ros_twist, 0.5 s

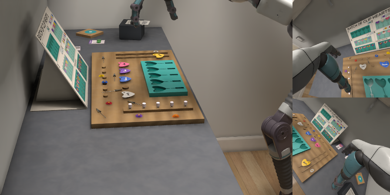R 537 -547 283, 0 0 -100, 100 0 0, 119, tips 21 -14 152, 30 130 154, 6 130 155. L 798 27 310, 0 0 -100, -100 0 0, 119, tips 22 14 152, 30 -130 154, 6 -130 154. Camera 1542 1374 696, -43 -81 -40, -88 47 0

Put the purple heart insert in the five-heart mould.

right_twist: {linear: {x: 0.000, y: 0.000, z: 0.000}, angular: {x: 0.00, y: 0.00, z: 0.00}}
right_gripper: {position: 0.119}
right_thumb: {thumb_x: 0.000, thumb_y: 0.000, thumb_z: 0.000}
right_index: {index_x: 0.000, index_y: 0.000, index_z: 0.000}
right_middle: {middle_x: 0.000, middle_y: 0.000, middle_z: 0.000}
left_twist: {linear: {x: 0.000, y: 0.000, z: 0.000}, angular: {x: 0.00, y: 0.00, z: 0.00}}
left_gripper: {position: 0.093}
left_thumb: {thumb_x: 0.000, thumb_y: 0.000, thumb_z: 0.000}
left_index: {index_x: -0.012, index_y: 0.000, index_z: -0.001}
left_middle: {middle_x: 0.002, middle_y: 0.127, middle_z: -0.064}
